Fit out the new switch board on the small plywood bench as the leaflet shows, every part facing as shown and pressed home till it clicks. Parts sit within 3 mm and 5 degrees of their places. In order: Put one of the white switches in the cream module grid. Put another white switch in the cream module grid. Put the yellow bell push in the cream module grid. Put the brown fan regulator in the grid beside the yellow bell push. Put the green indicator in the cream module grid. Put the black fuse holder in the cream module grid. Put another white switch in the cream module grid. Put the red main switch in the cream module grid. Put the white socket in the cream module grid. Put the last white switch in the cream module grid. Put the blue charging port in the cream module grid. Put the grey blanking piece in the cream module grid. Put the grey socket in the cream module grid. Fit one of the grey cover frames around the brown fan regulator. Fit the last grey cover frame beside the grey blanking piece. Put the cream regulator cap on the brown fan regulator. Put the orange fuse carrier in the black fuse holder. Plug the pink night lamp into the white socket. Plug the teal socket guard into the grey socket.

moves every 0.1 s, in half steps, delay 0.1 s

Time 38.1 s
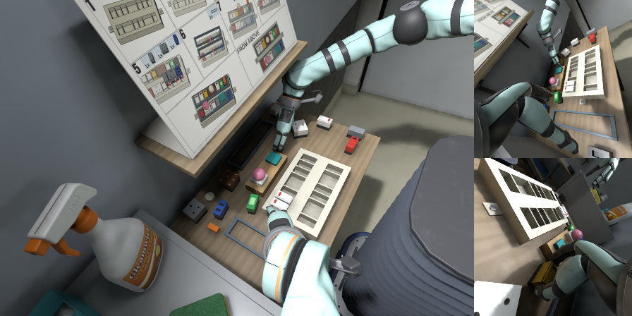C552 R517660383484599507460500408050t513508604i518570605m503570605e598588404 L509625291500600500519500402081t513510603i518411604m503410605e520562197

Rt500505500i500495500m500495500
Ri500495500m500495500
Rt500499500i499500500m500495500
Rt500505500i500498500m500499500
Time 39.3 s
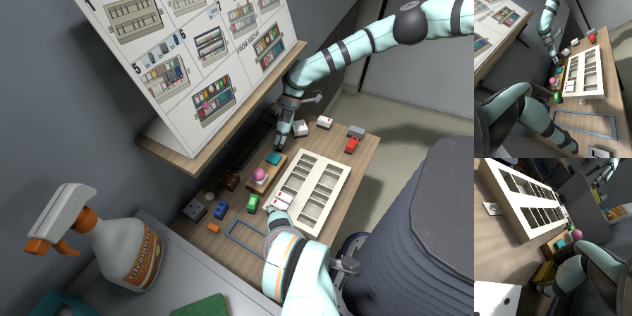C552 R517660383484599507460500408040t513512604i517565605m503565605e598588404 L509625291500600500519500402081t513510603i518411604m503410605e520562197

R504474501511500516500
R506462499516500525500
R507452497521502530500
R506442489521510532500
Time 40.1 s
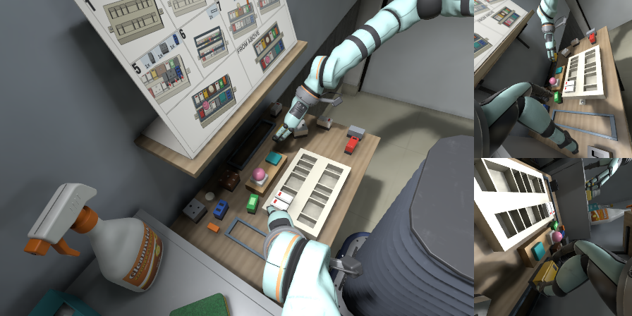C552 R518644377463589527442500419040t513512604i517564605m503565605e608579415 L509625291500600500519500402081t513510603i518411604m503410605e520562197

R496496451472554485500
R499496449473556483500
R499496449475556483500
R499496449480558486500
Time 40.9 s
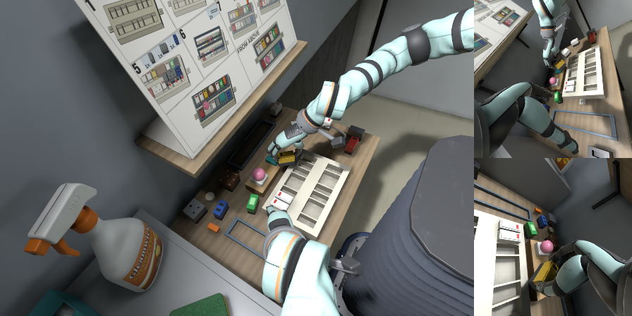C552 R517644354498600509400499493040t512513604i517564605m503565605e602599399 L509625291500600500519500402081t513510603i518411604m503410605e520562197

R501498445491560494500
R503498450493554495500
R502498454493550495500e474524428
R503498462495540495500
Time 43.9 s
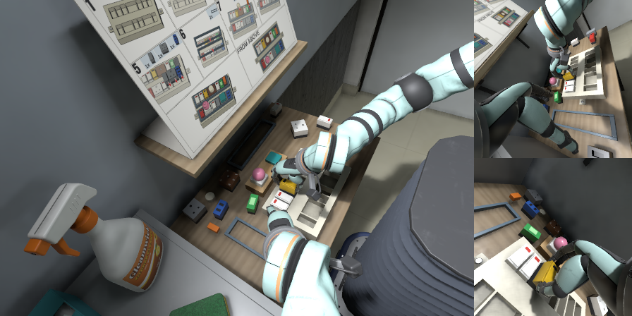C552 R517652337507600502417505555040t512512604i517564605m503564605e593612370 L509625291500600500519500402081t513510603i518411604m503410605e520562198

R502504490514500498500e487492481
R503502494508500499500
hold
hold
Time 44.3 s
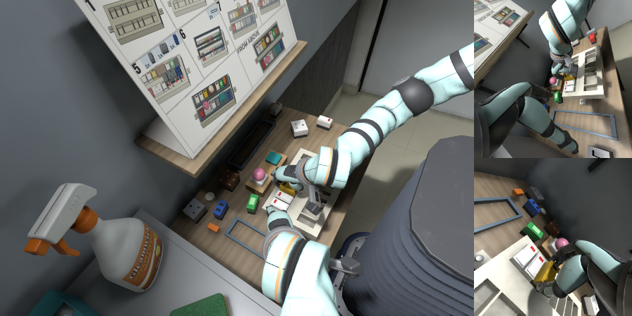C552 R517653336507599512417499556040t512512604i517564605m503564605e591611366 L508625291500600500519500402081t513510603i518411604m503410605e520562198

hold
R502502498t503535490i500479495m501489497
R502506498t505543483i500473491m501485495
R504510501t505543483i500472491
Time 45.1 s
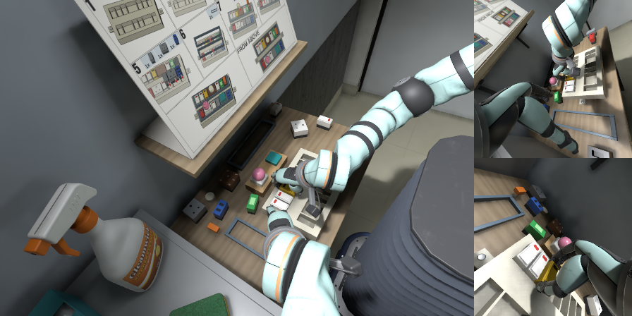C552 R516656335507599512417499555038t512513604i515563605m503564605e591611366 L509625290500600500519500402081t513510603i518411604m503410605e520562198

R504516503
R504520503
R504520503
R504516503
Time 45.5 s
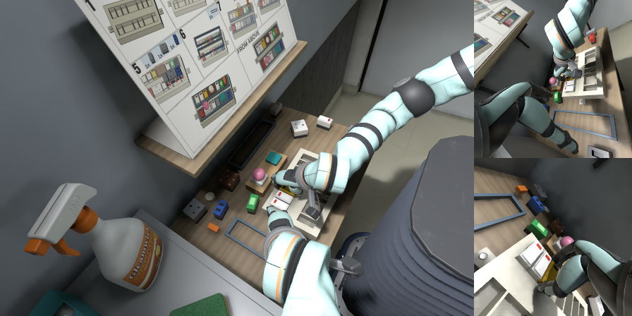C552 R516657335507599512417499555038t511513604i514563605m502564605e591611365 L509625290500600500519500402081t513510603i518411604m503410605e520562198

hold
R504514503
R504508503
R504504503
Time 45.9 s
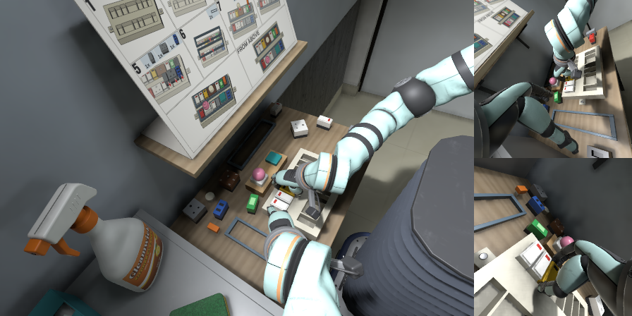C552 R516657335507599512417499555038t511513604i514563605m502564605e591611365 L509625290500600500519500402081t513510603i518411604m503410605e520562198

R504498503
hold
R504498503
hold
hold
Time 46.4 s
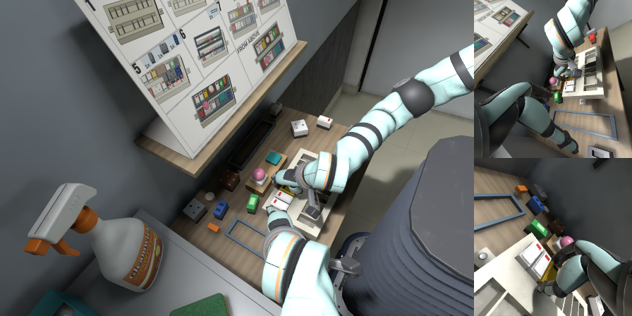C552 R516657335507599511417500555038t512513604i515563605m502564605e591611365 L509625291500600500519500402081t513510603i518411604m503410605e520562198

R504498503 Le502508498
Le511536494
Le522566492
Le530582493
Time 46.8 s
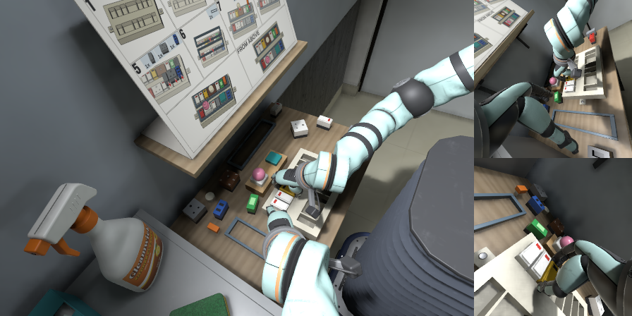C552 R516657335507599511417500555038t512513604i515563605m502564605e591611366 L509625291500600500519500402081t513510603i518411604m503410605e521565197

Le535592500
Le539600509
Le543604520
Le545602530
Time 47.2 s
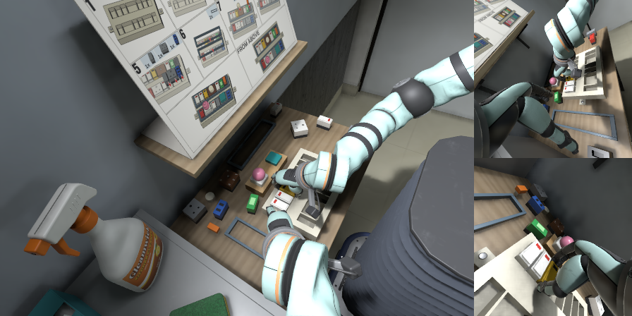C552 R516657335507599511417500555038t512513604i515563605m502564605e591611366 L508625290500600501519500402081t513510603i518411604m503410605e529585197

Le548598541
Le543582544
hold
Le506514511
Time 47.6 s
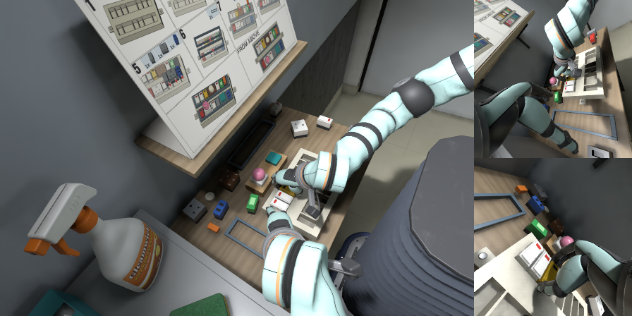C552 R516657335507599511417500555038t512513604i515563605m502564605e591611366 L509625290500600501519501402081t513510603i518411604m503410605e539605204

hold
hold
Rt503533490i502479495m501488497 Lt500497501i500503501m500503500
R504496503t501510499i501494499m500496499 Lt500492501i500509501m500509500
Rt500499500i499500500m500501500 Lt500488501i500511501m500512500
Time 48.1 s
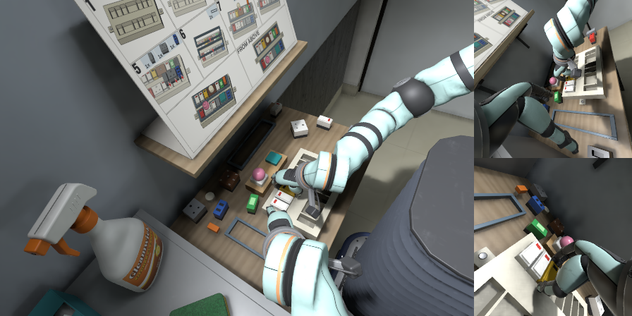C552 R516657335507599512417500555039t512512604i516563605m503564605e591611366 L509625290500600500519500402081t513510603i518412604m503411605e540607206

R504496501t499499500i499501500m500501500 Lt500488500i500512500m500512500
R504494501t499499500i499502500m500502500 Lt500496500i500501500m500501500
R502492500t500499500i499502500m500502500 Lt500481500i500511500m500506500
R502482498t500494499i500506500m500506500 Lt500497500i500503500m500504500
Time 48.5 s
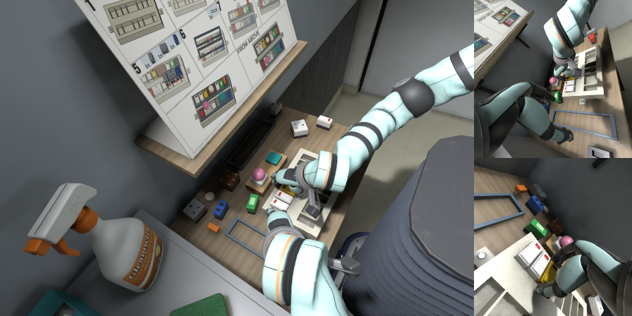C552 R517657336507599512417500555044t512510605i515566605m503566606e591611366 L508626291500600500519500402060t513497605i518424606m504423605e540607206

R500470498i501506500 Lt501485499i500509500m500506500
R500452498t500498500i502503500m501503500e493494503 Lt500505500i500498500m500501500
R506438503t500501501i502500500e495494507 Lt500506500
R519432518498494502500t501503501
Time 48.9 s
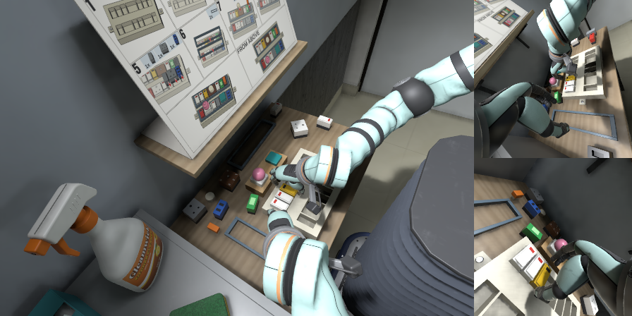C552 R516650335507599511417500555054t512505604i516571605m503571606e591611366 L509626291500600500519500402044t513486605i518431606m504428605e540607206

R535436535498486502500 L504496503500498500500
R554460552498478502500 L499500508500490498500
R565484566498474502500t500501500e565504593 L493506515500482498500
R571496571496472501500e573492604 L488510524501472496500
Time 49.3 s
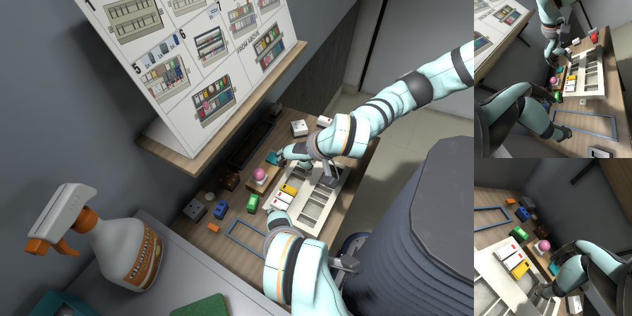C552 R523638342504599510412499547051t513507605i517571605m503571606e597612375 L508626291501600501522500403053t513494605i518428606m504427605e539608206

R573500572496470499500 L482514533503462496500
R573500572496470499500 L476516543503452494500
R571500571494470499500 L475518548503444494500e503540565
R571500571494470499500 L473520550505440495500e511546575
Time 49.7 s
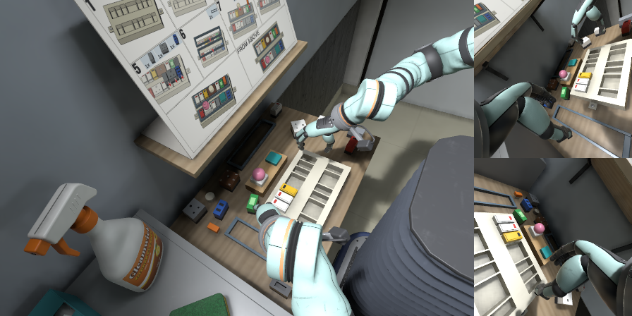C552 R538638358501600508404499526051t513508605i517571605m504571606e615609397 L504629298505600503548500412054t513494605i518428606m504427605e539613214

R573500572494470499500 L473520552507440495500e515542578
R573500572494470499500 L475520552507440495500
R571498571494472501500 L475520552507440497500
R564498564494474499500 L475520550508440499500
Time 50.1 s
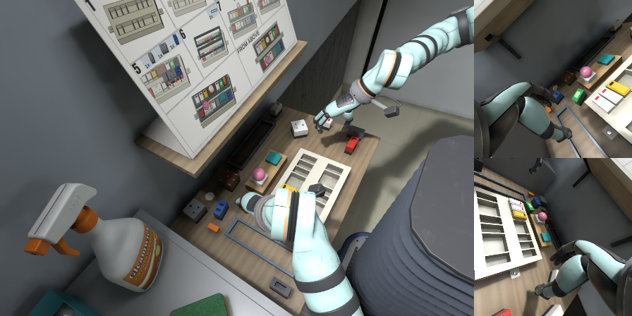C552 R553638373500600504400500504051t513508605i517571605m504571606e638597413 L497635310507599509582499443054t513494605i518428606m504427605e541622231

R557500557494476499500 L475520550510440502500
R545498546496482499500 L473520550511440504500
R535498535498486500500 L475518548515440507500e512506569
R523498520498490500500 L475518548517440507500e489494551
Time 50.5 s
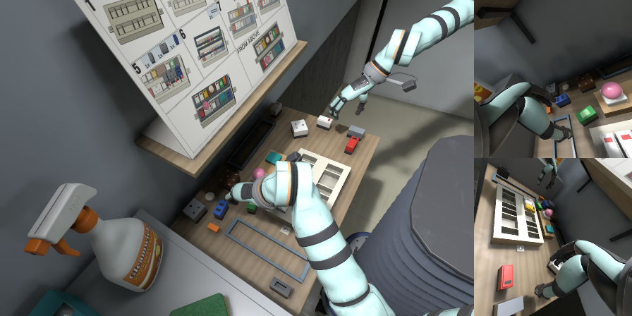C552 R565638386499600501401499486051t513508605i517571605m504571606e654582419 L491640322502598519599501484054t513494605i518428606m504427605e546627249

R512496510 L475516548519442509500e474486546
L476514546518442511500e471482550
L476510546520442512500e472478556
R500498498 L476506546523444510500e484476568
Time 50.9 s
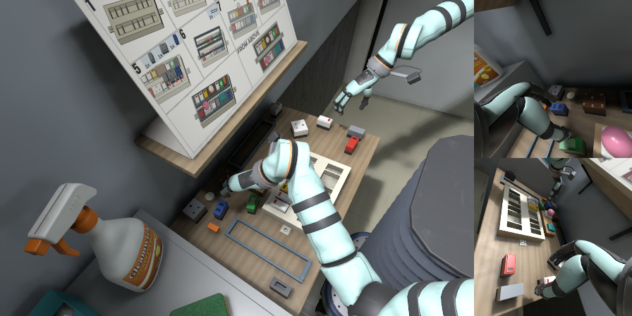C552 R568638389499600500402499482051t513508605i517571605m504571606e658577420 L485644333485595528595506530054t513494605i518428606m504427605e542624261

R500498498500498500500 L476502546523444510500e502478582
L477500549523444510500e510472591
L478502547521444508500e506462594
L481514539511454498500e491446588
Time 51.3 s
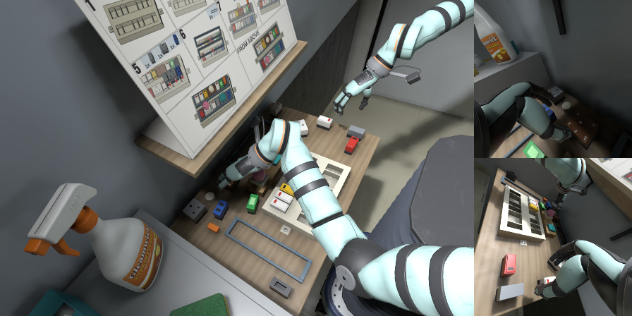C552 R568639389499600500402499481051t513508605i517571605m504571606e658577420 L478645344464588533573505568054t513494605i518428606m504427605e541619278

L487526530498468486500e474434579
L491526517489482480500e469436560
L495522503487494480500e473450540
L500512498491498484500e482466523
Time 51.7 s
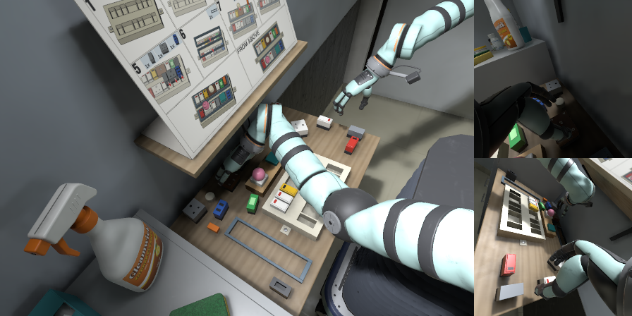C552 R568639389499600500402499481051t513508605i517571605m504571606e658577420 L475650351463590523553501585054t513494605i518428606m504427605e537606294

L501504496496500489500e487478514
hold
hold
hold
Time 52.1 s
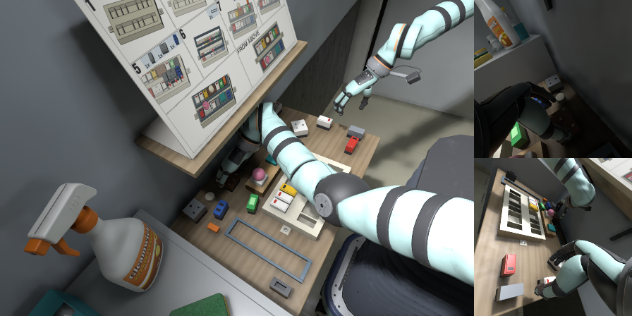C552 R568638389499600500402499481051t513508605i517571605m504571606e658577420 L475653351471594518553500585054t513494605i518428606m504427605e534601298

hold
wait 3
R499496494 L501498494
hold
L501496496
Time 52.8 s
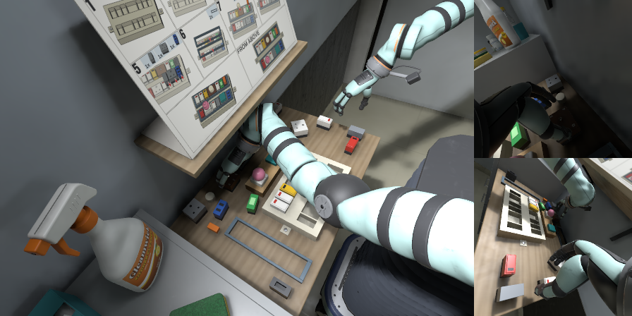C552 R568638389499600500402499481051t513508605i517571605m504571606e658577420 L475653351471594518553500585054t513494605i518428606m504427605e534602297

hold
hold
L500506498
L503514496498500500500
L503518496
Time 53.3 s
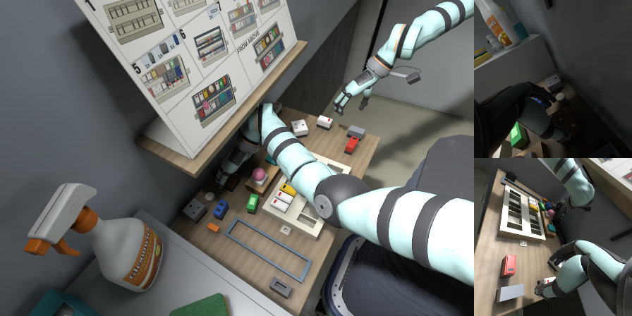C552 R568638389499600500402499481051t513508605i517571605m504571606e658577420 L475654351471594519553500585054t513494605i518428606m504427605e534602297

L502520498e493486507
L502516498e491488505
L501510494e495492503
L501502496e497492504
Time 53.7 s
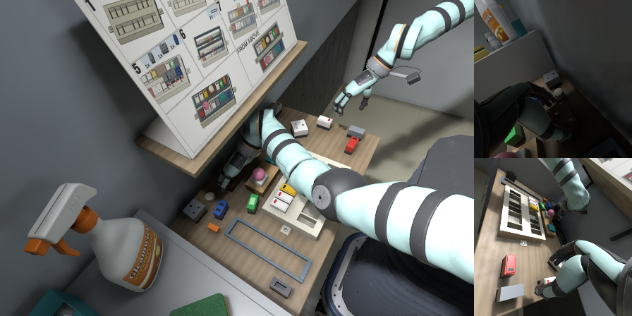C552 R568639389499600500402499481051t513508605i517571605m504571606e658578420 L475659351471594517553501585054t513494605i518428606m504427605e534600299

Le500494502
hold
hold
hold
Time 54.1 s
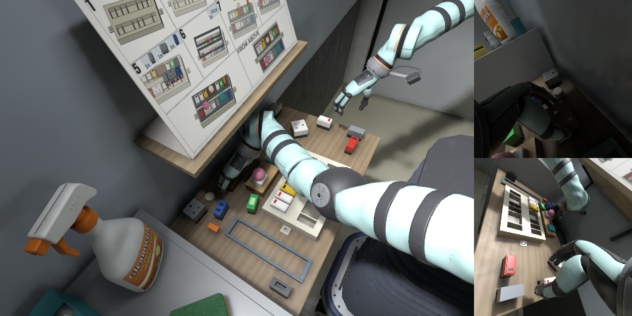C552 R568638389499600500402499481051t513508605i517571605m504571606e658578420 L475659351471594518553501585054t513494605i518428606m504427605e533599299

Lt500499500i500501500m500503500
Lt500496500i500503500m500505500
Lm500505500
Li500503500m500505500
Lt500497500i500504500m500505500
Lt500502500m500500499
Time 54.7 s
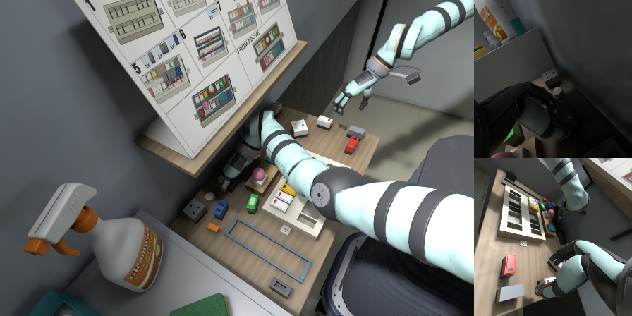C552 R568638389499600500402499481051t513508605i517571605m504571606e658578420 L475659351471594518553501585047t513491605i518431606m504432605e533599299

Li500505500m500499500
Li500506500
Lt500496500i500502499m500502500
Lt501486499i500505499m500505499
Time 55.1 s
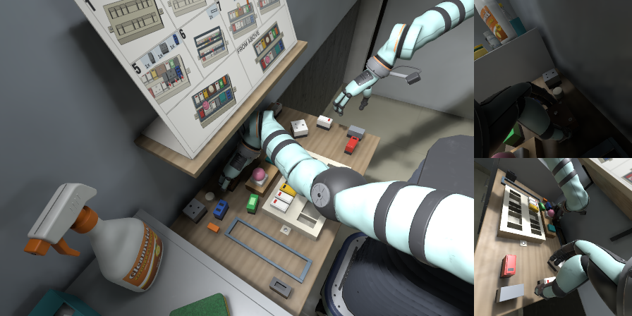C552 R568638389499600500402499481051t513508605i517571605m504571606e658578420 L475659351471594518553501585048t513494605i518435606m504432605e533599299

Lt501478497i500510498m500507499
Lt501479497i500512498m500506499
Lt501478496i499515497m500509498
hold
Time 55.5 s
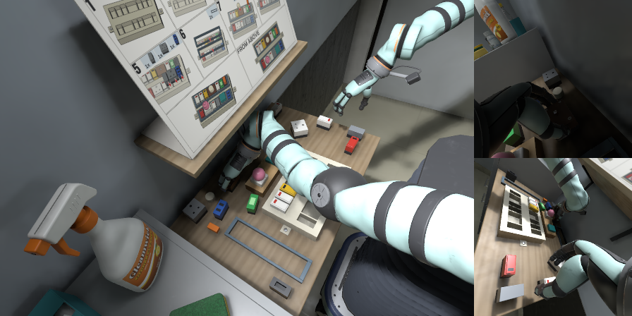C552 R568638389499600500402499481051t513508605i517571605m504571606e658578420 L475660351471594518553501585043t513490605i518435605m504434605e533599299

hold
L503484496505500505500i500515497
L503468496512502512500e506536468
L503454494517500521500e521546463
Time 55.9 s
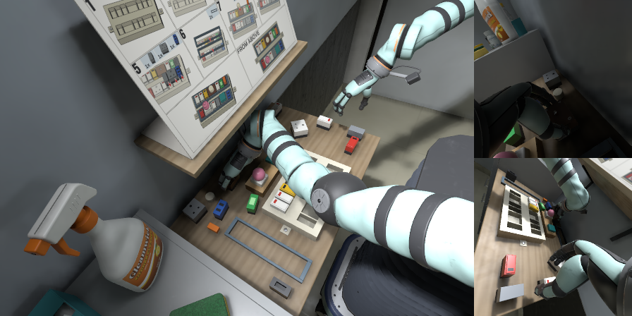C552 R568638389499600500402499481051t513508605i517571605m504571606e658578420 L475657351469593520553500585043t513490605i517435605m503434605e533601297

L503440492519500528500e531548465
L505426493522502536500e531550461
L507420493521508540500e524546455
R500498498 L516440491507528530500
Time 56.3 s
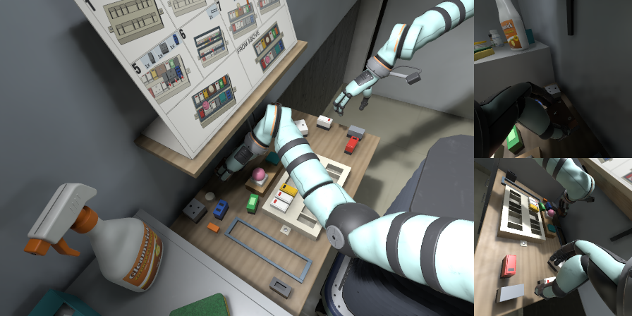C552 R568639389499600500402499481051t513508605i517571605m504571606e658577420 L475643351450579534555499583043t513490605i518435605m503434605e539612288

L526466490489548518500
L530484491480558511500
L532494491477560504500e463504424
L532498491475560502500e454494427
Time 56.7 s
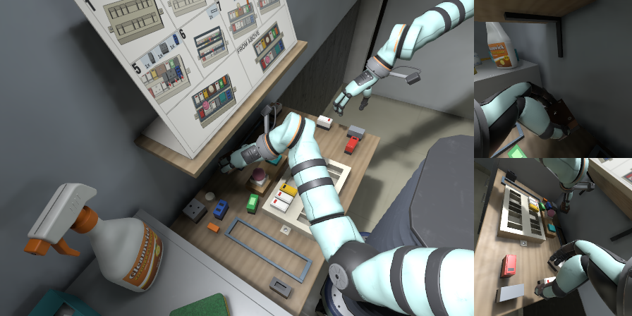C552 R568639389499600500402499481051t513508605i517571605m504571606e658578420 L481637350455577546580512558043t513490605i518435605m503435605e538619274

L530498491475560502500e451484431
L530496491478562500500e449476432
L530496493480562499500e446466436
L530496493480562499500e443458443
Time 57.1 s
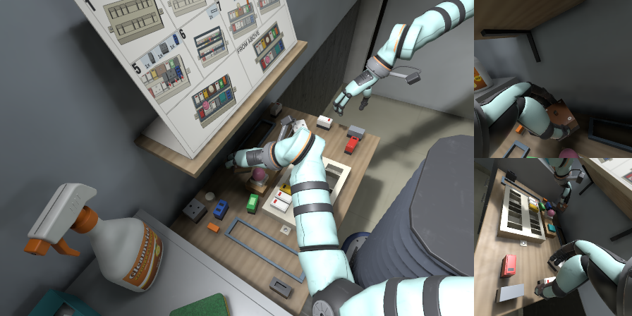C552 R568639389499600500402499481051t513508605i517571605m504571606e658578420 L489637349476585547597520514043t513490605i518435605m503435605e528616259

L530496493482564497500e444448448
L530496493484564497500e446442452
L532496493486564500500e450438461
L532496493487566502500
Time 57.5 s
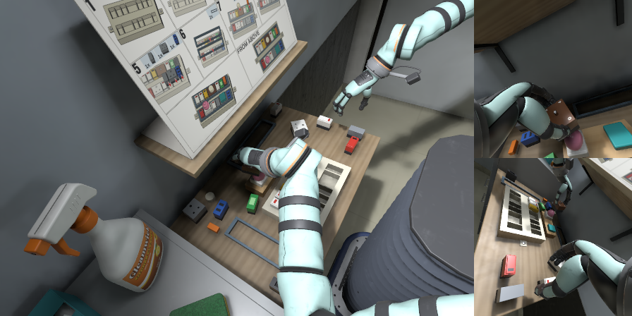C552 R568639389499600500402499481051t513508605i517571605m504571606e658578420 L496637348497591542592518466043t513490605i518435605m503435605e517606247

L532494493489566502500
L532494493491564505500
L531496495492564509500
L533496496494564511500
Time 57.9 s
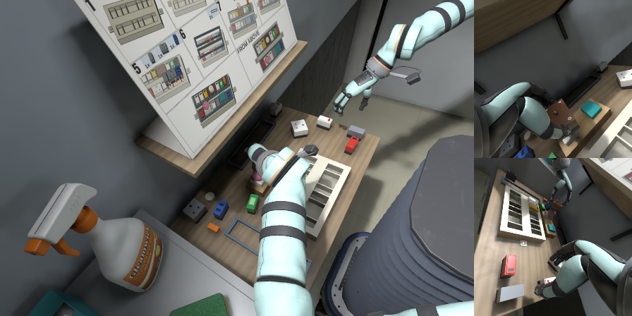C552 R568639389499600500402499481051t513508605i517571605m504571606e658578420 L503637347512594532565517426043t513490605i518435605m503435605e508593242

L534496494494564511500
L534494494494564513500e465418524
L533494496493564515500e467410539
L533494496493562515500
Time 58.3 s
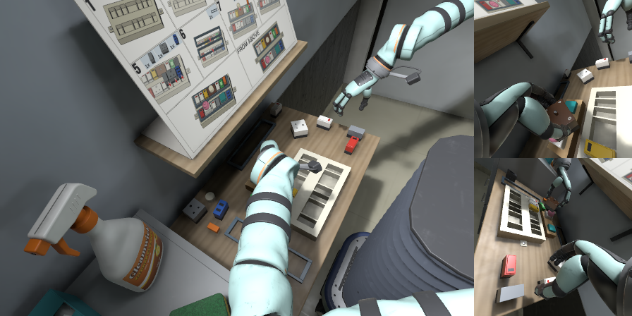C552 R568639389499600500402499481051t513508605i517571605m504571606e658578420 L511637346514597520521517404043t513490605i518435605m503435605e501579243

L533494496491562515500
L533496496489562516500e490432559
L533496496489560518500
L533498496489556514500
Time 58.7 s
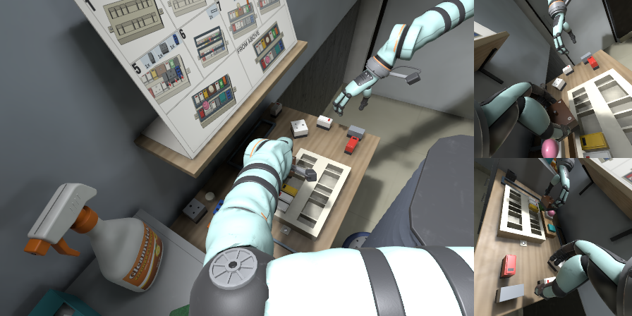C552 R568639389499600500402499481051t513508605i517571605m504571606e658578420 L518637345508599508474510404043t513490605i518435605m503435605e497562255

L529506497488548510500
L521522498489532502500
L511534498491518494500
L504528499493508495500
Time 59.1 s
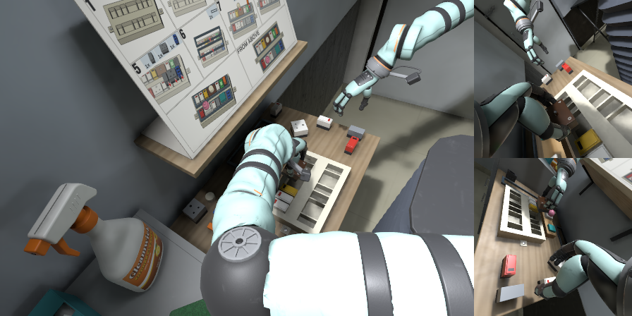C552 R568639389499600500402499481051t513508605i517571605m504571606e658578420 L523641344505600498446501416043t513490605i518435605m503435605e498565261

L500514498496502497500
L500510498498500498500
L500508498
hold
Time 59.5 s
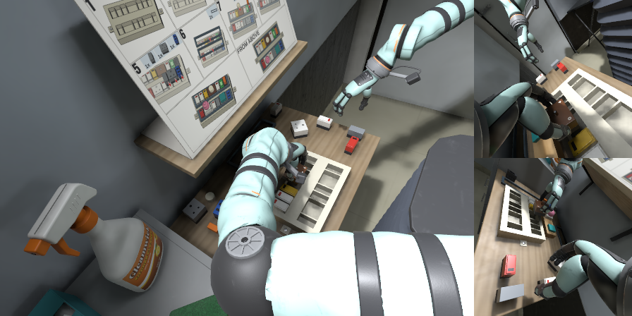C552 R568639389499600500402499481051t513508605i517571605m504571606e658578420 L523645344508600495444500417043t513490605i518435605m503435605e499570263

hold
L502498498
hold
hold
hold
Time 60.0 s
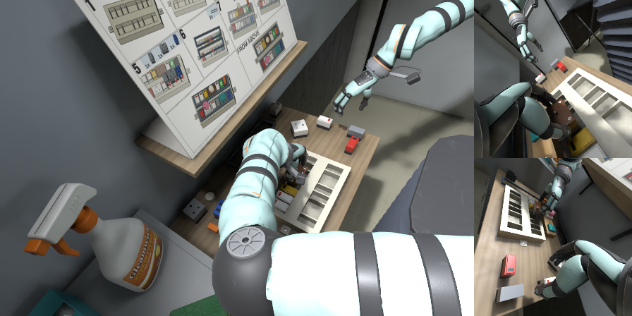C552 R568639389499600500402499481051t513508605i517571605m504571606e658578420 L523646344508600495444500417043t513490605i518435605m503435605e499571263

L500500498498500498500
L500504498495500493500
L500508500494500491500
L500508502492500488500
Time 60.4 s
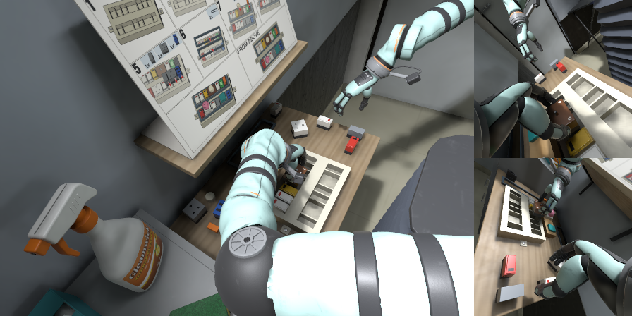C552 R568639389499600500402499481051t513508605i517571605m504571606e658578420 L523647344511599493444500417043t513490605i518435605m503435605e500572264

L498508500492500488500
L500508500492500488500
L500508500494500489500
L500508500494500489500
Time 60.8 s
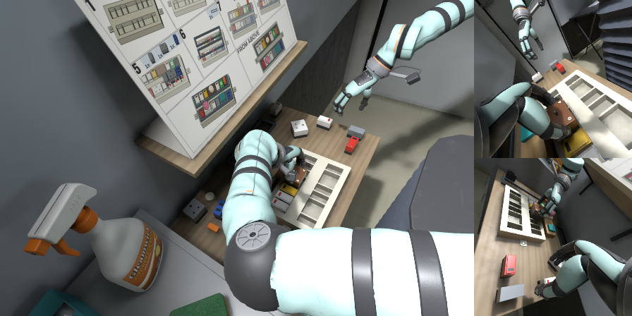C552 R568639389499600500402499481051t513508605i517571605m504571606e658578420 L523649345520597487444500417043t513490605i518435605m503435605e501576266

L500506500494500491500
L502504498
L500504498
L500502498
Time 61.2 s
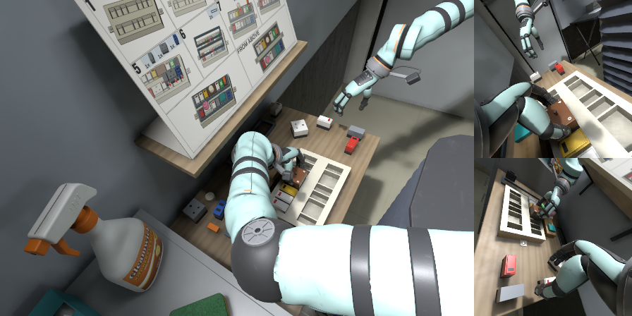C552 R568639389499600500402499481051t513508605i517571605m504571606e658578420 L523651345525595483444500417043t513490605i518435605m503435605e503579269

L500502498
L502502498
L502502498
L500502498
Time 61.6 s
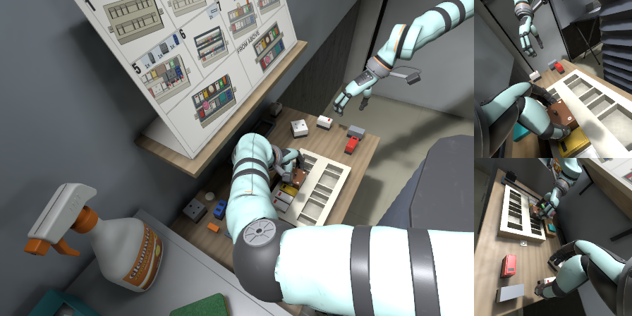C552 R568639389499600500402499481051t513508605i517571605m504571606e658578420 L523652345525595483444500417043t513490605i518435605m503435605e503580269

L500500498
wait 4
L502498500
hold
hold
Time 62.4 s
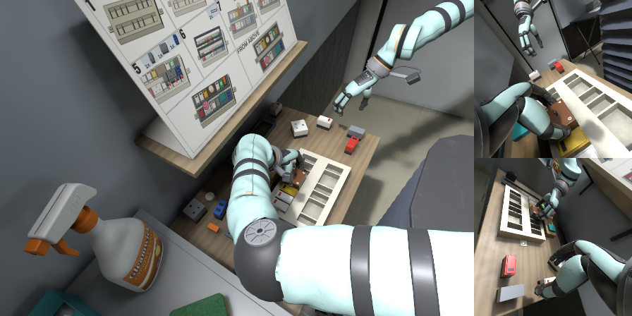C552 R568639389499600500402499481051t513508605i517571605m504571606e658578420 L523653345525595483444500417043t513491605i518436605m503435605e503580269

Lt501483498i499510499m500506499
Lt500494500i500503500m500502500
Lt500501500i500499500m500499500
Lt500501500i500499500m500499500
L500498498t500501500i500498500m500498500
Lt500502500i500498500m500497500
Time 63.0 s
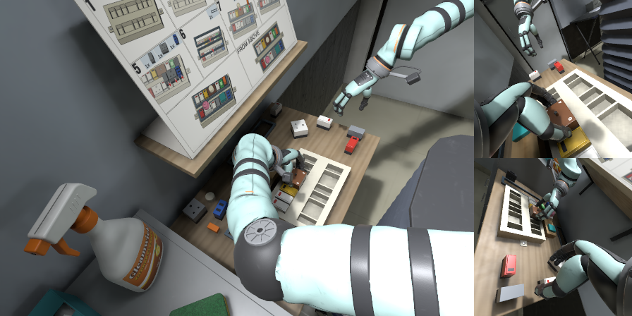C552 R568639389499600500402499481051t513508605i517571605m504571606e658578420 L523653345525595483444500417047t514494605i518434605m503434605e503580269

Lt500504500i500496500m500496500
hold
Lt499503500
L501490496
L501482496501500504500e492482497
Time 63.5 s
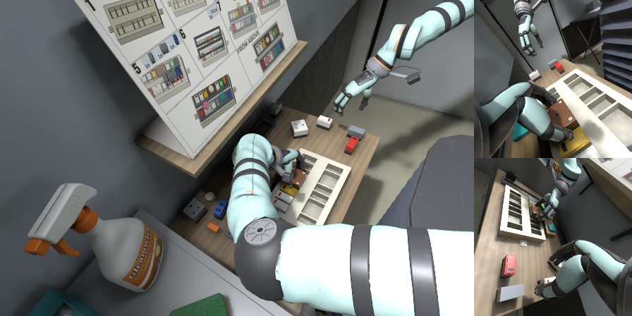C552 R568639389499600500402499481051t513508605i517571605m504571606e658578420 L523653345525595483444500417054t514497605i518430605m503430605e503580269

L501480494511500518500t500498500i500498500m500498500e485470483
L502486490521500530500t500497500e483464471
L504488490523500532500t500497500e486466473
L505492493519500528500t500498500e491472484
